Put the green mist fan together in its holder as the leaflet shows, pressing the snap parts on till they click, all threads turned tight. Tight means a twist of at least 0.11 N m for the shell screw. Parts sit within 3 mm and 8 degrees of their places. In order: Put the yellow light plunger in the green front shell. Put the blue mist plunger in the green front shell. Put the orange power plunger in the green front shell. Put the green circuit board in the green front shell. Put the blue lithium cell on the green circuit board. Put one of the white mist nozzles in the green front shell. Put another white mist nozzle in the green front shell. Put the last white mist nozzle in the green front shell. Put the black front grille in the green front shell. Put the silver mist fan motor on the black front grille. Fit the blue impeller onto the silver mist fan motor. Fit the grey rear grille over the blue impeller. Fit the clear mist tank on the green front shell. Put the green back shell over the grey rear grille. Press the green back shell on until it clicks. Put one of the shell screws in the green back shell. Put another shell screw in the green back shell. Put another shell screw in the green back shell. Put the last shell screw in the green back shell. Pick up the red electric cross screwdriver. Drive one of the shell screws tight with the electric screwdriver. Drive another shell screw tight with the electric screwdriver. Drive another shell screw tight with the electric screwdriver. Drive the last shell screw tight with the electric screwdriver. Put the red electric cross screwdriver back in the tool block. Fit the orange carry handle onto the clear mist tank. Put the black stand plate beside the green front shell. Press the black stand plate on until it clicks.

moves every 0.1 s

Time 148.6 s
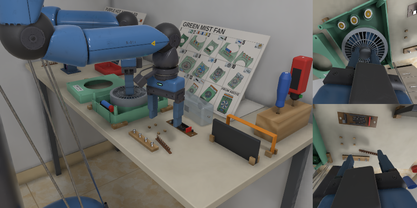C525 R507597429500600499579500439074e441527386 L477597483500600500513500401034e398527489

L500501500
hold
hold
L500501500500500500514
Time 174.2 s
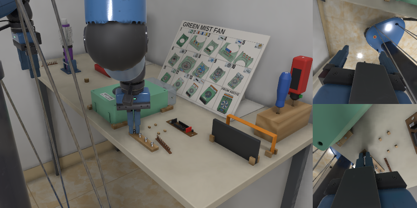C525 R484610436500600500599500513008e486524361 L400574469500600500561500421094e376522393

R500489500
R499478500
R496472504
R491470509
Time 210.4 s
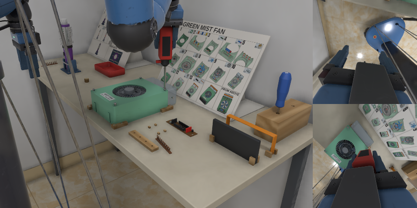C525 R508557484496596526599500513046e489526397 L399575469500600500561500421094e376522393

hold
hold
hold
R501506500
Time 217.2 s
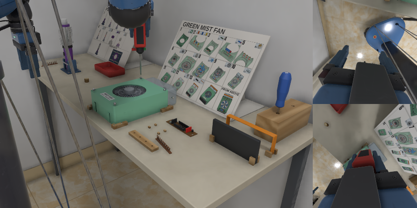C525 R486554515497597526599500512046e486519422 L399575469500600500561500421094e376522393

R500507500
R500507499
R500506500
R500506500
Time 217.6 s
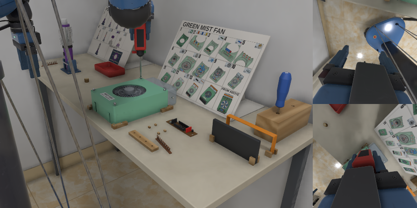C525 R486557515496597526599501512046e486519422 L399574469500600500561500421094e376522393

hold
R500507500
hold
hold
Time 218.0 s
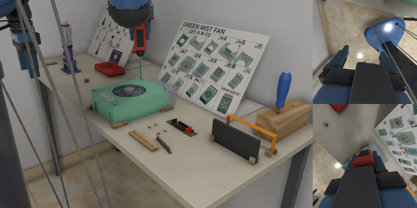C525 R486557515497597526599500512046e486519422 L399575469500600500561500421094e376522393

hold
hold
hold
hold
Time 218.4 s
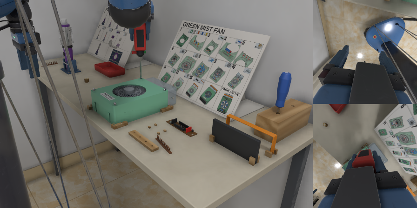C525 R486557515497597526599500512046e486519422 L399575469500600500561500421094e376522393

hold
hold
hold
R500506499
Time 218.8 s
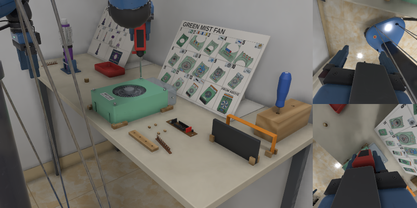C525 R486557515497597526599500512046e486519422 L399574469500600500561500421094e376522393

hold
R500506500
hold
R500506500
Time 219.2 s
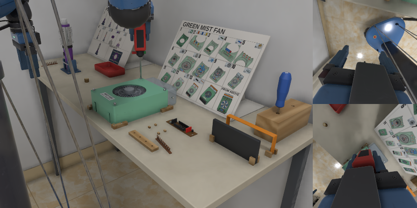C525 R485557515497597526599500512046e486519422 L399574469500600500561500421094e376522393

hold
hold
R500506499
hold
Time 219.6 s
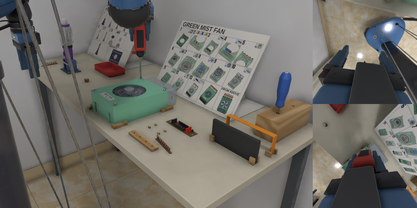C525 R485557515497597526599500512046e486519422 L399574469500600500561500421094e376522393

hold
R500506500
hold
hold
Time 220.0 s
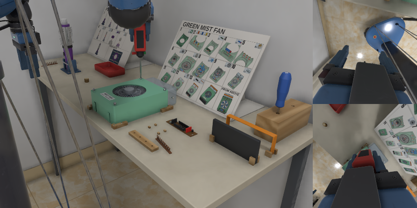C525 R485558515497597526599500512046e486519422 L399574469500600500561500421094e376522393

hold
hold
hold
hold
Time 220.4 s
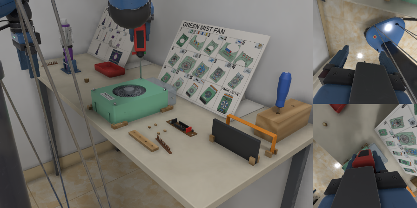C525 R485558515497597526599500513046e486519422 L399574469500600500561500421094e376522393

hold
hold
R501506499
hold
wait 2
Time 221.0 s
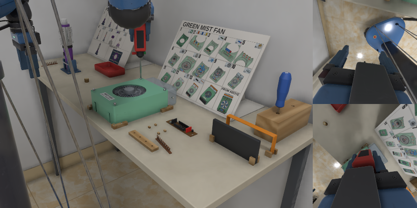C525 R485558515496596526599500514046e486519422 L399574469500600500561500421094e376522393

R500505500500495501500
R500504499500489501500
R499501499500491500500
R499499500
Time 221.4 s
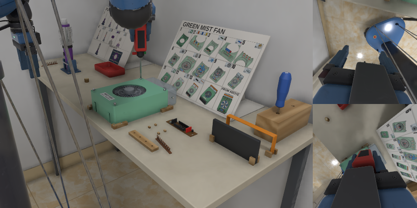C525 R485558514493596526597501525046e487519422 L399575469500600500561500421094e376522393

R500494500
R500490500
R500489500
R499490499
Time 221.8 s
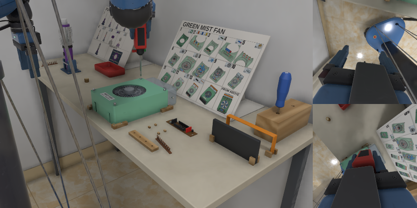C525 R485555515493596525597500525046e487519422 L399575469500600500561500421094e376522393

R494489495500501500500
R488488491500502500500
R478490483500503500500
R468491476500504500500
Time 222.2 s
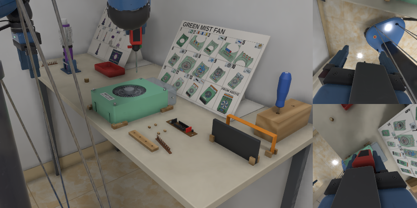C525 R480550511494596526597500522046e485520420 L400575469500600500561500421094e376522393

R462494471499504500500
R460497469499505500500
R459500468500505500500
R459502469500504500500
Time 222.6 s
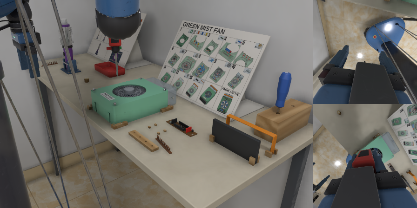C525 R462549497496597526599500515046e480523410 L399575469500600500561500421094e376522393

R461503471500503500500
R465503474
R475505480
R484507488499500501500
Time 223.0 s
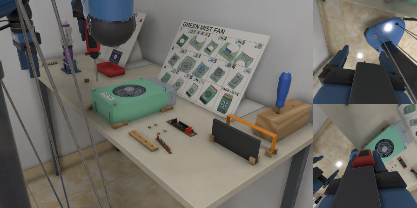C525 R448551486497597526599499512046e478525402 L399575469500600500561500421094e376522393

R493505495
hold
hold
hold
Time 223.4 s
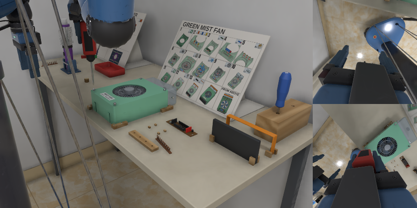C525 R446553485497597525599500512046e478525402 L399575469500600500561500421094e376522393

R500502499501500500500
R500505499502500500500
R500507499
R500507500
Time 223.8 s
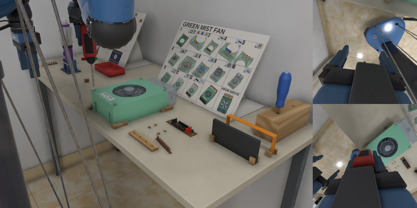C525 R446555484497596527599500512046e478525400 L399575469500600500561500421094e376522393

R500507500
R500506500
R500505500
R500506500
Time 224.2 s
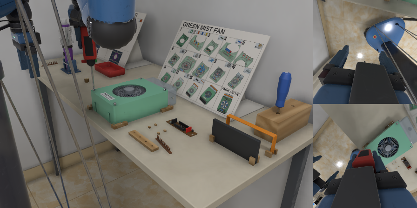C525 R446557484497596526599500512046e478525400 L399574469500600500561500421094e376522393

hold
hold
hold
hold
